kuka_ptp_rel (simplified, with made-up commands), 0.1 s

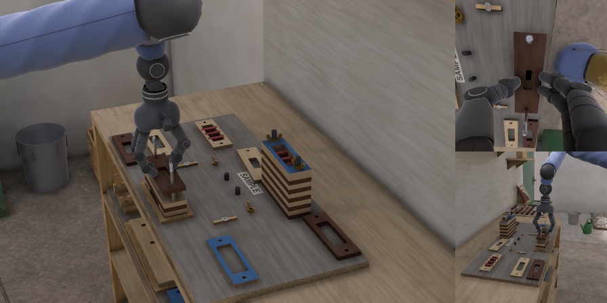R joints 111 33 -119 125 -66 5 -1, 606 -124 126, 0 1 -100, -100 1 0, 33, tips 0 -32 177, 15 24 178, -15 24 178. Torso joints 737. Base. Camera 200 -1721 1025, 30 83 -47, 93 -36 -3

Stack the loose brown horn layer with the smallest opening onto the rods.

PTP_REL {A1 -0.67, A2 -0.06, A3 -0.19, A4 -0.18, A5 0.18, A6 -0.70, A7 -0.16}
GRIP(18.4)
